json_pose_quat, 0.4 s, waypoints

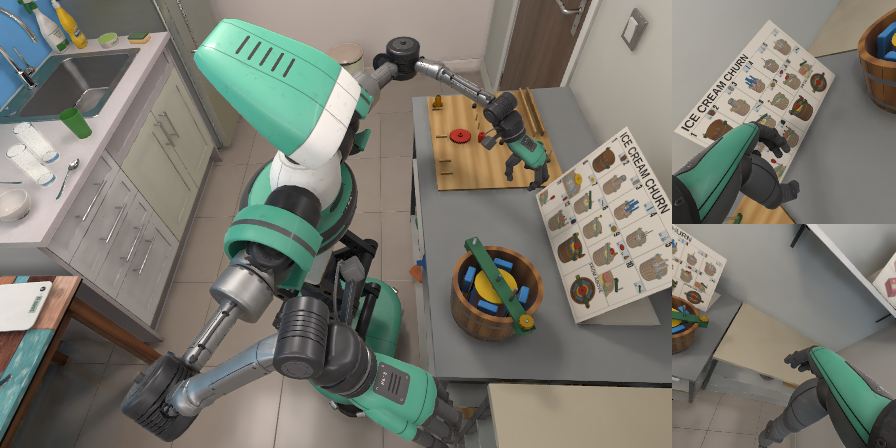R 348 -414 430, 0 0 -100, 100 -1 0, 96, tips 15 -12 123, 21 106 124, 4 106 125, -13 107 122, -28 104 102. L 514 283 157, 1 0 -100, -95 30 -1, 42, tips 15 -18 124, 24 -75 125, 6 -75 125, -10 -41 66, -21 -39 59. Base. Camera 368 -540 1004, -29 53 -80, 94 32 -13
{"right": {"position": [0.348, -0.414, 0.430], "rotation": [0.001, -0.710, -0.704, -0.001], "gripper": 0.096, "thumb": [0.015, -0.012, 0.123], "index": [0.021, 0.106, 0.124], "middle": [0.004, 0.106, 0.125], "ring": [-0.013, 0.107, 0.122], "little": [-0.028, 0.104, 0.102]}, "left": {"position": [0.514, 0.283, 0.157], "rotation": [0.001, -0.590, 0.807, -0.003], "gripper": 0.042, "thumb": [0.015, -0.018, 0.124], "index": [0.024, -0.075, 0.125], "middle": [0.006, -0.075, 0.125], "ring": [-0.010, -0.041, 0.066], "little": [-0.021, -0.039, 0.059]}, "base": [0.000, 0.000, 0.000]}

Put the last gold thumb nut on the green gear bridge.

{"right": {"rotation": [0.000, -0.710, -0.704, -0.001]}, "left": {"position": [0.485, 0.436, 0.132], "rotation": [0.005, -0.756, 0.654, 0.001]}}
